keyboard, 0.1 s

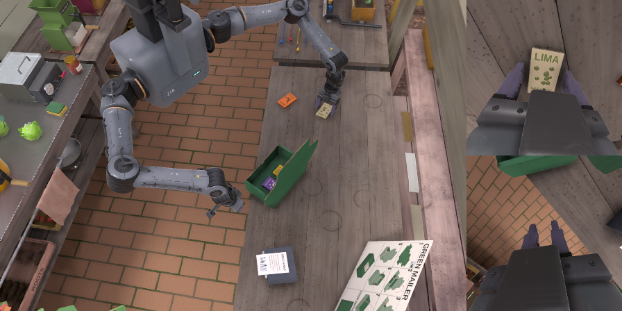R -101 1276 564, 17 97 19, 75 0 -66, 26. L 334 1381 1111, -11 98 -14, -80 0 60, 71. Base. Camera 1408, -8 85 53, 100 9 0

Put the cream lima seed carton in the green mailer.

L> f3
